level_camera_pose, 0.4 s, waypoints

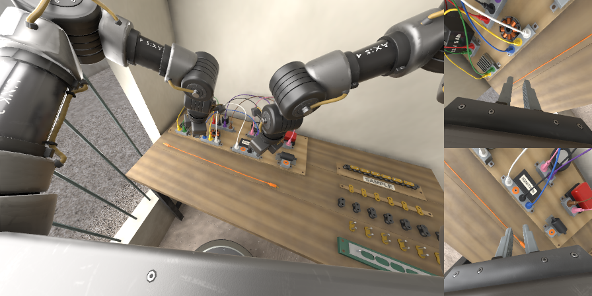R 139 430 333, -1 96 26, 78 -16 60, 21. L -104 433 432, -19 94 29, 17 32 -93, 21. Base. Camera 577, 0 78 63, 100 0 0
R535608333499596526578484560021 L474608358481594529517532407021 B500500500

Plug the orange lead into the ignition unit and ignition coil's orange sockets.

R544611324526596497562485577021 L457612362455586524483518403021
